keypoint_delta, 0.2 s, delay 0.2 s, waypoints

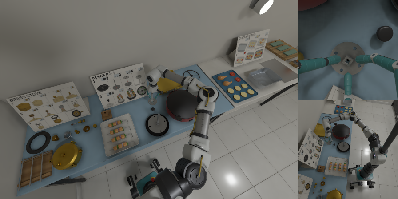R 28 890 564, 1 100 0, -93 1 -36, 32, tips 0 -23 200, 19 11 199, -20 11 199. Base. Camera 930, 0 85 53, 100 0 0

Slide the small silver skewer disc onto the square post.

R503527501500500502492498499t500500500i501500500m500501501 B500500500
